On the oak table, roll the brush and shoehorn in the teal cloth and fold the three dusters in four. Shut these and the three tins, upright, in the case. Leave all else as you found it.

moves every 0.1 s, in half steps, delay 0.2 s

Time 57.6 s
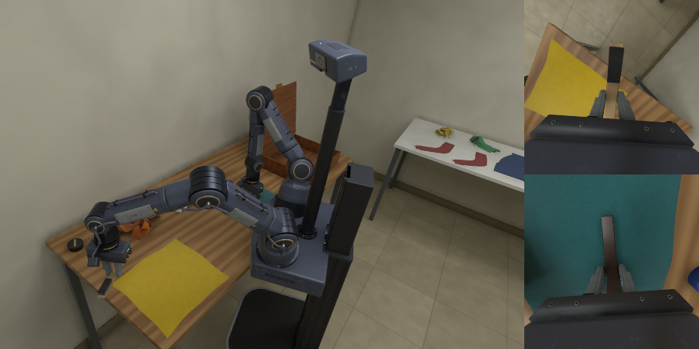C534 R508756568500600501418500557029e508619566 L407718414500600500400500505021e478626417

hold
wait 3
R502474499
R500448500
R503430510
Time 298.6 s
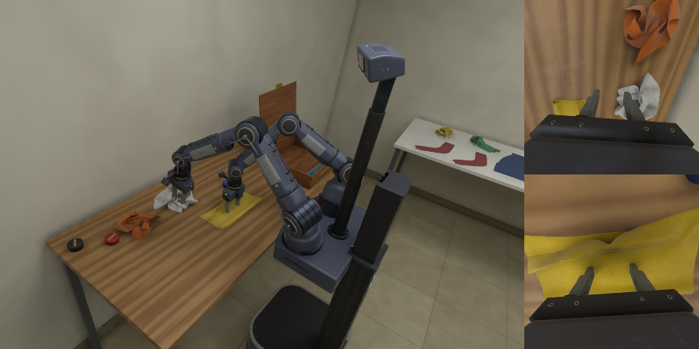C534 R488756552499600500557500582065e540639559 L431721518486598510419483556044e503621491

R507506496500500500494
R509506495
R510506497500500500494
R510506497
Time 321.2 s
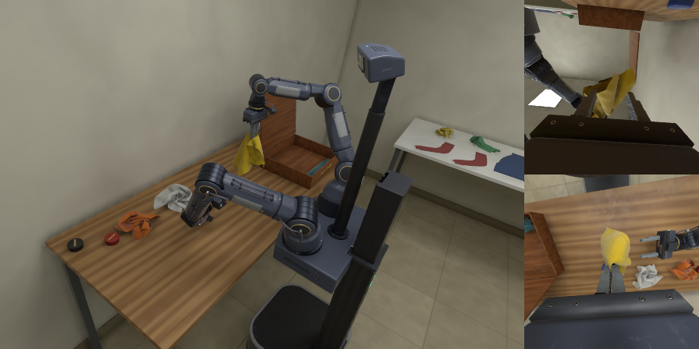C534 R504661562500600500441500420003e580613581 L483711543556479580418500557055e474654466

L518496527500500500494
L518496527
L518496527500500500497e500498521
L517496525
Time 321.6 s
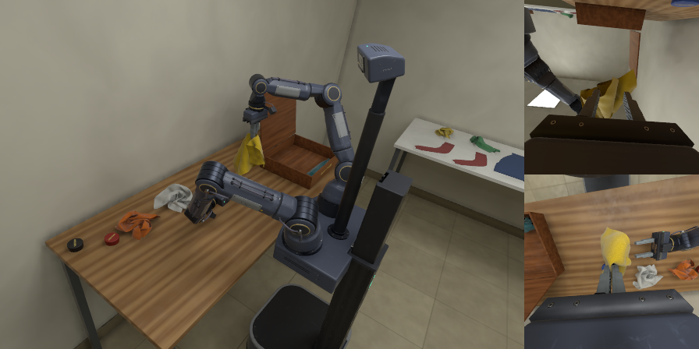C534 R504661562500600500441500420003e580613581 L486710547556479580418500557043e474654468

L517496525
L512496516
hold
L502498499
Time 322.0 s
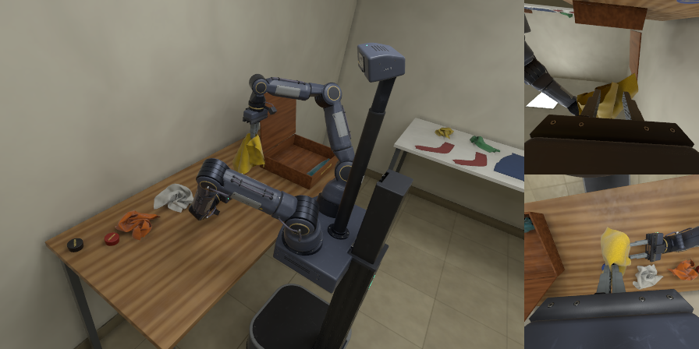C534 R504661562500600500441500420003e580612582 L489710553556479580418500558040e474654471

hold
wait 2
L509498511
L517498520500498500497
L520498526
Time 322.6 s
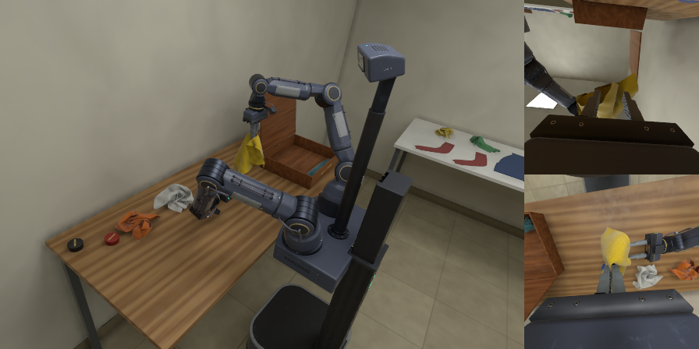C534 R504661562500600500441500420003e580612582 L490710554556479580418500557040e475654472

L519496524
L519496524
L518498522500500500463
L514498515
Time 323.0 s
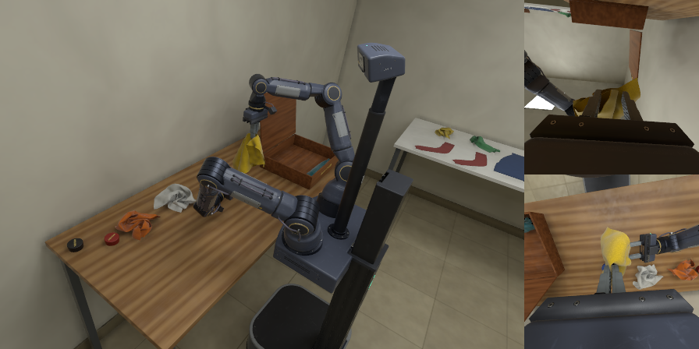C534 R504661562500600500441500420003e580612582 L493709558556479581418500557037e475654474

L508498509
hold
hold
hold
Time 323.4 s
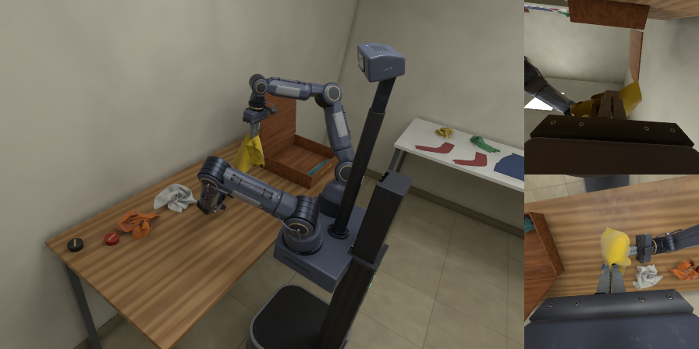C534 R504661562500600500441500420003e580612582 L495709561556479580418500557002e475654476

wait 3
L503498498
hold
hold
L502500499
R503500501501502502500 L501498497498500501500
R507508505501508502500 L496486489491500505500
R510514510500516500500 L492474479484500512500
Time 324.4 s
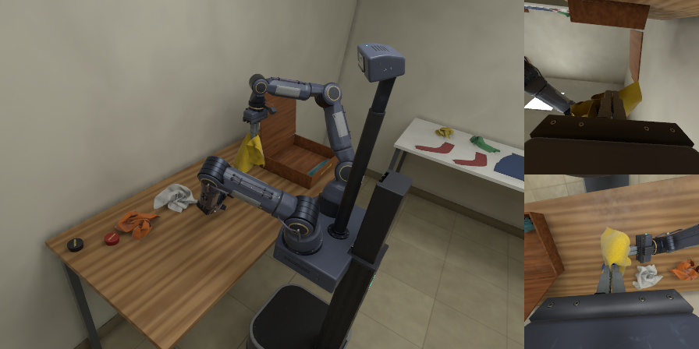C534 R504661562500600500441500420003e580612582 L495709561556479580418500557002e475654476

R513518514498518501500 L492470475480500514500
R513518514498518501500 L492470475480500514500
R513518514500520500500 L490468476479500515500
R513518514500520500500 L489468474479500515500
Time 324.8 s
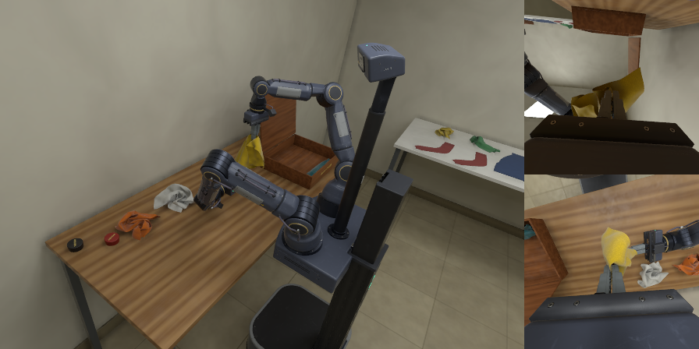C534 R506664564500600500433500425003e582612582 L493705557556491582418500557002e479644472

R513518514500518500500 L488468472479500515500
R511518515500518500500 L491470473480500514500e545446490
R511520515500520500500 L489470474480502514500
R511518515500520500500 L491470473480502514500
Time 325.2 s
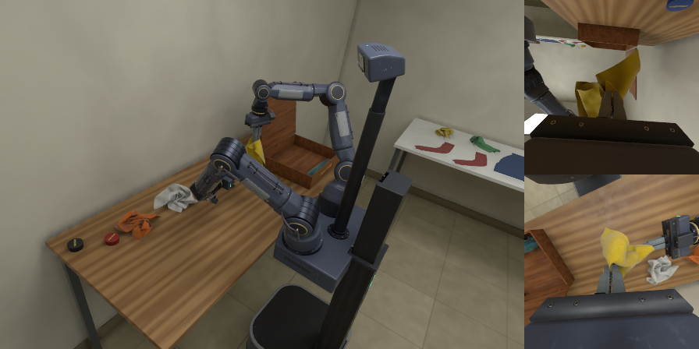C534 R508668567500600500424500435003e585611583 L490699552556509582417500556002e487630468

R513518514500518500500 L488468472479500515500
R511518512501518502500 L490468471480500514500
R513520514501520502500 L488468472479500515500
R513518514498520501508 L489470474479500515500
